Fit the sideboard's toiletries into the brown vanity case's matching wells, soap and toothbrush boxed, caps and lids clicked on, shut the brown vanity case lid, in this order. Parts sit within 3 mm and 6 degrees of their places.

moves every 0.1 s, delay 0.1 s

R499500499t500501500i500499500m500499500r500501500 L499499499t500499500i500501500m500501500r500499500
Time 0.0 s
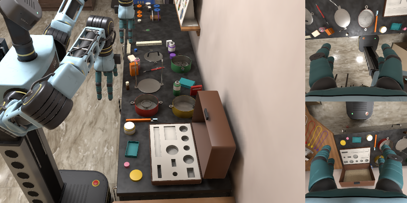C542 R461658447500600500504500600111t519434631i519566631m481566631r481434631e437617376 L474655534500600500497500400112t519566631i519434631m481434631r481566631e417625579

R498504501t500512500i500488500m500488500r500512500 L495497499500499500500t500488500i500512500m500512500r500488500
R497511503500499499500 L490495499500496500500e500505503
R496524509500498497500t500511499i500489499m500489499r500511499 L481490501500491500500t500489500i500511500m500511500r500489500e499510506
R495538514500496494500t500511499i500490499m500490499r500510499 L473485503500486501500t500489500i500511500m500511500r500489500e497513509
R493551519500494492500t500512500i500489500m500489500r500511500 L472483509500481502500t500489500i500511500m500511500r500489500
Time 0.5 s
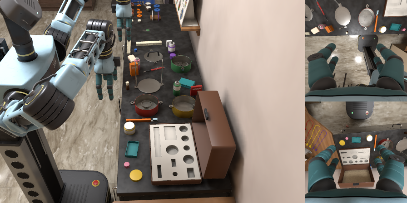C542 R461663449502600500503500600089t519448631i519553631m481553631r481447631e438618376 L470653534500600500503500400090t519553631i519446631m481446631r481554631e417626580

R492558522500492489500t500513500i500488500m500488500r500512500 L476486514500479502500t500489500i500511500m500511500r500489500
R492561523501491488500t500513500i500488500m500488500r500512500e513507515 L488492519500477502500t500489500i500511500m500511500r500489500e489504506
R492562523502490487500t500512500i500488500m500488500r500512500e513506519 L500499521500477502500t500489500i500511500m500511500r500489500e492503504
R492562523502489487500t500512500i500488500m500488500r500512500e514505523 L510505521500477502500t500496500i500510500m500510500r500490500
R492562523503489487500t500510500i500488500m500488500r500512500 L516508519500477502500t500496500i500505500m500504500r500495500
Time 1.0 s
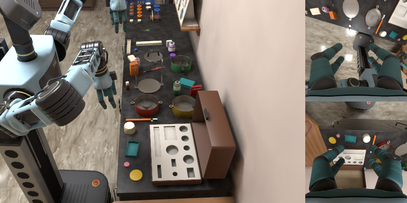C542 R459688459518598501491501600053t519467631i519536631m481536631r481464631e443621382 L464650541498600499534499406057t519535631i519462632m481462632r481538632e413630583

R492560522503491488500t500505500i500489500m500489500r500511500 L519510516500477501500i500501499r500499499e507507501
R492558521503492490500t500503500i500495500m500495500r500505500 L519510514500477501500t500490498i500512498m500512498r500488498e509508501
R493548517502494492500t500502500 L518510513500477501500t500498499i500503499m500503499r500497499e509509501
R494536513502496495500t500509498i500489497m500489497r500511497 L517510512499477501500t500501500i500500501r500500501e506506501
R496521507t500501500i500497500m500497500r500503500 L517511511499477500500i500496501r500504501
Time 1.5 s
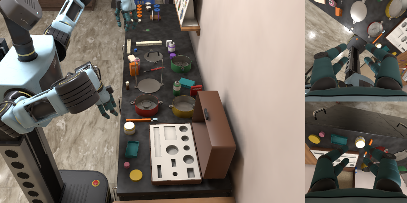C542 R457712468532595506479501598034t519476631i519526631m481526631r481474631e450625396 L472654548496600497563500423042t519529630i519471630m481471631r481529630e415633584

R497510502501499499500i500500501m500500501r500500501 L517510510499478500500m500498500
Rt500496501i500503501m500503501r500497501 L517510509500478500500
R499500499i500502500m500502500r500498500 L515509508500479501500
L512508507500483500500
L509505505499488500500
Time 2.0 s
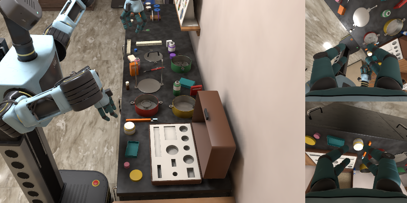C542 R456716469533594508478500597031t519476631i519523631m481523631r481477631e452626400 L480659552496600494585500447048t519532631i519468631m481468631r481532631e417634584

L505503503500493499500
hold
hold
L498499498500500500500
hold
hold
